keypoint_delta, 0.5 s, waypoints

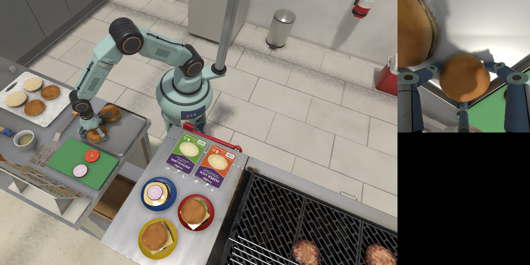R -454 1111 695, 0 100 1, -18 1 -98, 92, tips 0 -54 147, 47 27 147, -47 27 147. Base. Camera 1121, 5 84 54, 100 -5 0

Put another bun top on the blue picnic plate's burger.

R503442498499499493501499505t500503500i497498500m503498500 B500500500
